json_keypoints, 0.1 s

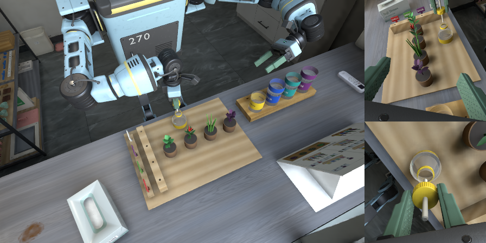R 392 -14 158, 0 1 -100, 94 -33 0, 32. L 471 324 272, 0 -89 -46, -86 24 -45, 90. Base. Camera 960 -186 841, -56 18 -81, 40 91 -7
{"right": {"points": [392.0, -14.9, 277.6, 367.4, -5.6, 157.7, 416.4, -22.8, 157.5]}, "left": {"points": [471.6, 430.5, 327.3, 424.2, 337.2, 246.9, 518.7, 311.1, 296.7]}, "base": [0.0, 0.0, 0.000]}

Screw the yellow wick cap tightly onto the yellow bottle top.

{"right": {"points": [392.7, -13.1, 253.6, 370.6, -4.4, 133.6, 415.0, -20.0, 133.6]}, "left": {"points": [471.7, 430.5, 327.3, 424.3, 337.2, 246.9, 518.8, 311.1, 296.8]}, "base": [0.1, 0.0, 0.000]}
